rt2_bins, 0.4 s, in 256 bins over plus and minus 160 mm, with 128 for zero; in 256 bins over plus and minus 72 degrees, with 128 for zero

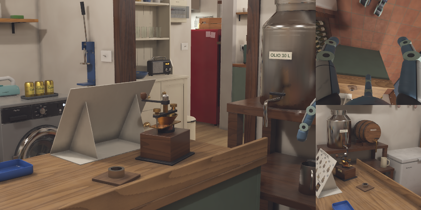R 335 83 267, 0 0 -100, 0 100 0, 142, tips 0 -82 147, 71 41 147, -71 41 147. Base. Camera -180 713 457, 88 -44 -17, -44 -90 -1

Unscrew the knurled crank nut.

0 128 128 134 128 128 128 0 128 128 128 128 128 128 128 128 128 128 128 128
